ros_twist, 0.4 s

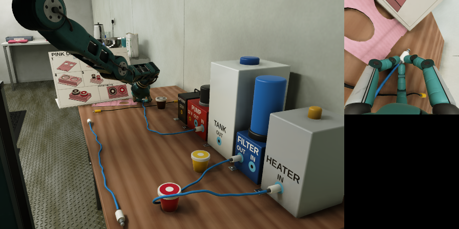R 492 499 19, 29 67 -68, 93 -3 37, 12, tips 0 -13 152, 13 7 153, -12 7 153. Base. Camera 121 -869 450, 34 87 -35, 93 -37 0

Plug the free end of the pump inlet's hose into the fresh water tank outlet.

twist: {linear: {x: 0.000, y: 0.000, z: 0.000}, angular: {x: 0.00, y: 0.00, z: 0.00}}
gripper: {position: 0.000}
thumb: {thumb_x: 0.000, thumb_y: 0.013, thumb_z: -0.006}
index: {index_x: -0.016, index_y: -0.007, index_z: -0.010}
middle: {middle_x: 0.018, middle_y: -0.008, middle_z: -0.011}
cmd_vel: {linear: {x: 0.000, y: 0.000}, angular: {z: 0.000}}
